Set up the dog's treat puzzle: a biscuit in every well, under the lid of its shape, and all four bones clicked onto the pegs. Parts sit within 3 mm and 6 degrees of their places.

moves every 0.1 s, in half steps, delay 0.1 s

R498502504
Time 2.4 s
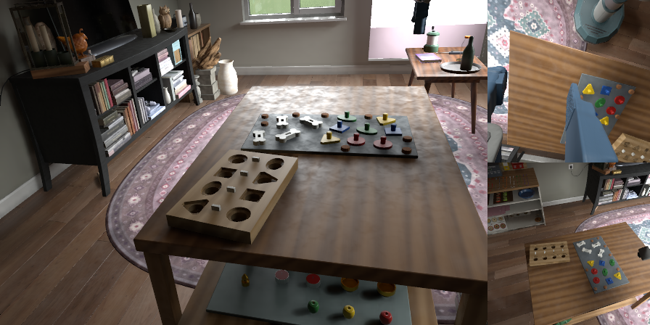C529 R633571566500600500470500404090e690451521

B502503500
B506510500
B512519500
R494504499 B518529501
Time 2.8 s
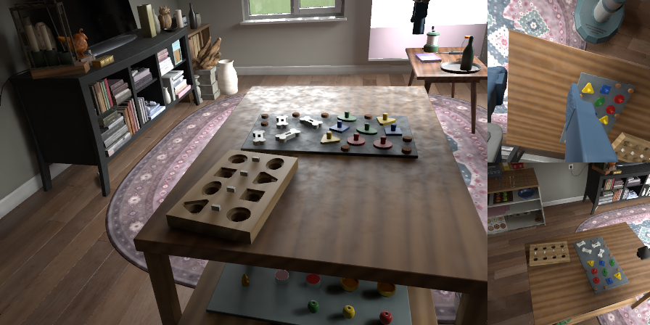C529 R631571564500600500470500405090e689451520

B524539501
B529546501
B533552501
B535556501
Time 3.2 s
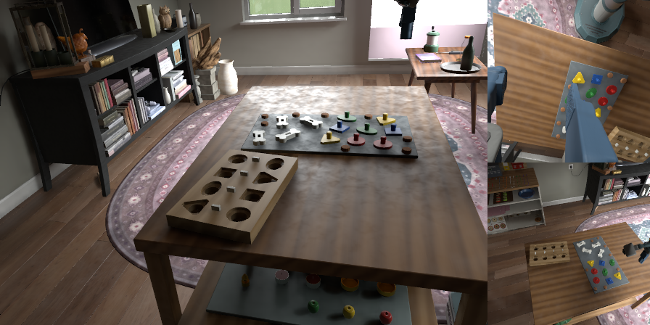C529 R615571550500600500471500404090e675451508

B536558501
B536558501
R500502504 B536557501
B534553501
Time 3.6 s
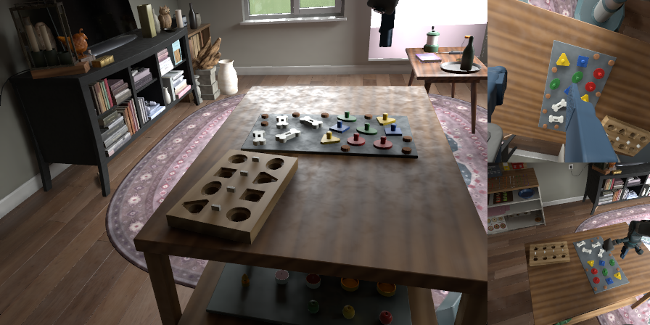C529 R594572532500600500471500404090e655451490

B530547500
B525541501
B520533501
B514523501
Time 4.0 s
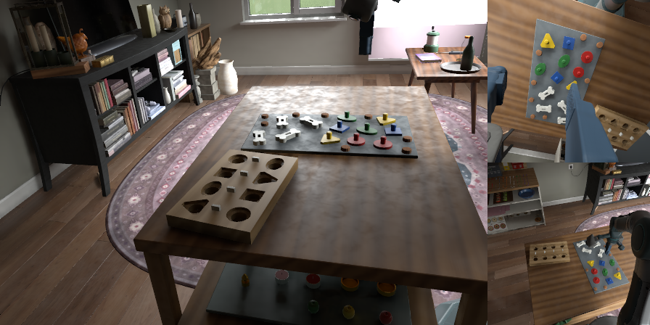C529 R576572517500600500471500404090e638449472

B508513500
hold
hold
hold
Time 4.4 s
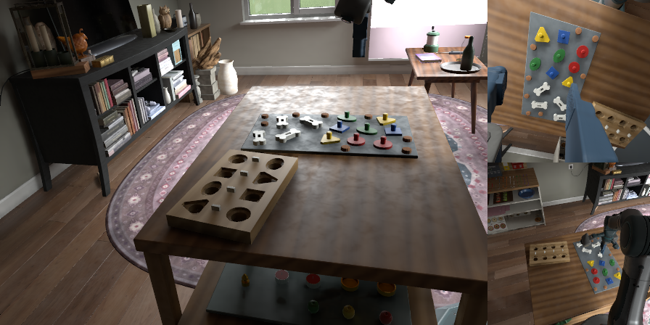C529 R572572513500600500471500404090e633449467

hold
hold
hold
hold
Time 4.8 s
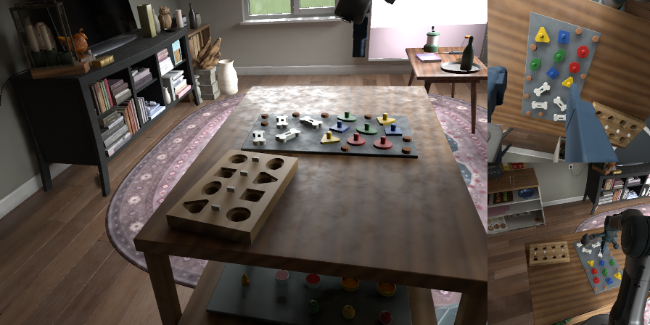C529 R572572513500600500471500404090e632449467

hold
R501504497e497510502
R501518497e497522502
R502534496e497538502
R503546498e495546503
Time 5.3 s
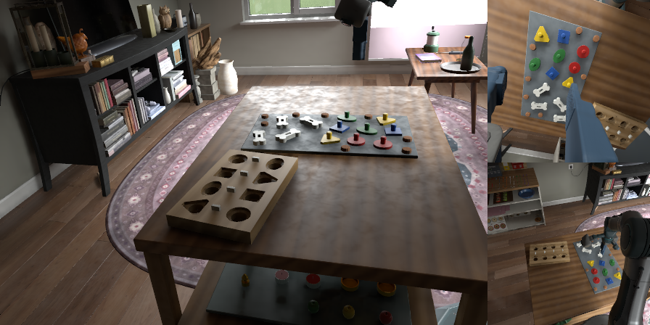C529 R572575513500600500471500404090e632451467

R502552499e493550504
R502548499e493548504
R501542497e497546502
R502540496e497544502
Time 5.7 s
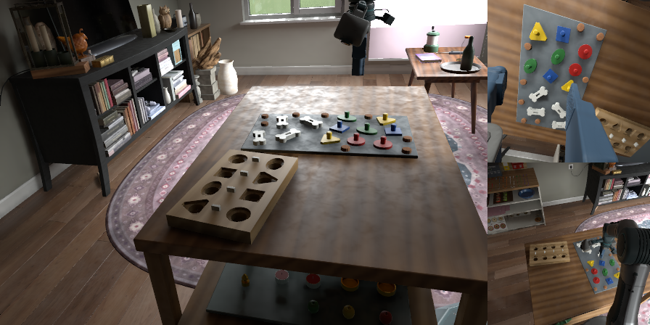C529 R572586514500600500471500404090e632461468

R501538497e497544502
R501538497e497544502
R502538499e498544501
R503538498e498544501
